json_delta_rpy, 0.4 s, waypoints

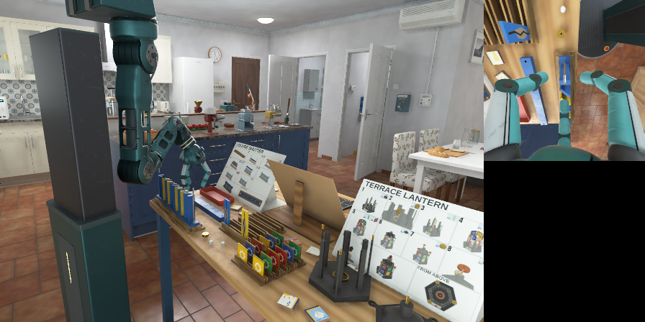R 313 32 203, 0 0 -100, -69 72 0, 60, tips 0 -39 152, 33 19 152, -32 19 153. Base. Camera -419 -825 589, 75 62 -25, 64 -77 2

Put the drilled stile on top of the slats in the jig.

{"arm": {"position": {"x": 22.6, "y": 21.2, "z": 8.3}, "rotation": {"roll": -0.1, "pitch": 0.1, "yaw": 4.7}, "grip": 0.45, "thumb": {"thumb_x": 0.0, "thumb_y": -2.7, "thumb_z": 0.1}, "index": {"index_x": 3.4, "index_y": 2.3, "index_z": 0.0}, "middle": {"middle_x": -3.6, "middle_y": 2.4, "middle_z": 0.0}}, "base": {"forward": 0.1, "left": 0.0, "turn_left": 0.0}}
